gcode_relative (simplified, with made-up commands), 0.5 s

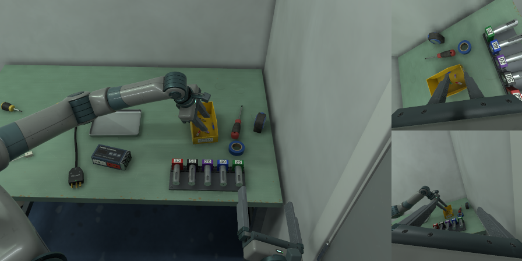R 580 -354 292, 75 65 -7, 57 -70 -42, 128. L 809 58 118, 44 -11 -89, -79 -52 -33, 45. Camera 97 -559 1081, 50 46 -73, 68 -73 0

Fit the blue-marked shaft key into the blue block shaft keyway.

T1 G91 G1 X0.0 Y0.1 Z0.0
T2 G91 G1 X0.2 Y-0.4 Z-5.0 A-1.0 B0.8 C1.0 S41.8
